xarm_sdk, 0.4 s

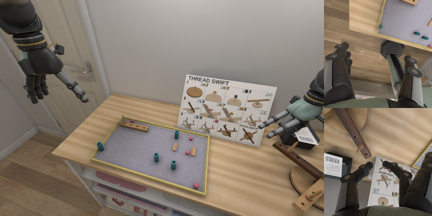R 570 -433 182, -2 6 -100, -25 97 6, 22, tips 0 -21 145, 23 102 130, 0 19 147, -23 102 130. L 470 366 355, 0 0 -100, 0 -100 0, 126, tips 0 76 145, 23 -74 147, 0 -74 147, -23 -74 147. Base. Camera 139 9 613, 77 9 -64, 11 -99 0
right.set_servo_cartesian([570.4, -432.9, 182.2, 176.4, 0.0, -165.5])
right.set_gripper_position(149)
right.move_thumb(0.0, -21.0, 144.5)
right.move_index(23.0, 102.1, 129.7)
right.move_middle(0.0, 18.9, 146.5)
right.move_ring(-23.0, 102.2, 129.5)
left.set_servo_cartesian([470.2, 365.8, 355.0, -180.0, 0.1, 0.0])
left.set_gripper_position(850)
left.move_thumb(0.0, 75.7, 144.9)
left.move_index(23.0, -74.1, 146.5)
left.move_middle(0.0, -74.1, 146.5)
left.move_ring(-23.0, -74.1, 146.5)
base.move(0.0, 0.0, 0.0)

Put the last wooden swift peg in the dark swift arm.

right.set_servo_cartesian([588.3, -322.0, 169.4, 177.3, 0.2, -165.4])
right.move_thumb(0.0, -20.6, 144.4)
right.move_index(23.0, 101.7, 129.8)
right.move_middle(0.0, 18.8, 146.6)
right.move_ring(-23.0, 102.7, 129.4)
left.set_servo_cartesian([470.3, 366.1, 354.9, -180.1, 0.1, 0.0])
base.move(0.0, -0.2, 0.0)
